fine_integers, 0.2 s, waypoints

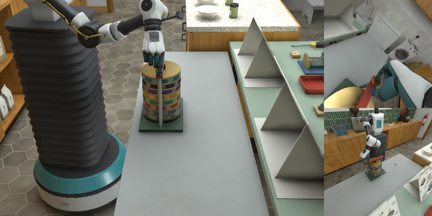R 574 -402 269, -1 0 -100, 27 -96 -1, 20, tips 16 23 125, 15 72 126, 7 44 65, -10 42 57, -22 40 52. Base. Camera 831 -1593 878, -17 83 -54, 98 19 -2
57440,-40206,26947,-31068,-4314,127,2039,1638,2256,12452,1500,7171,12559,667,4418,6534,-1039,4214,5690,-2202,4033,5202,0,0,0

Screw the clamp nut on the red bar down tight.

57444,-40296,26951,-28848,-12337,149,2100,1567,2239,12447,1497,7227,12563,667,4418,7134,-1039,4114,6090,-2109,3922,5605,7,4,-1
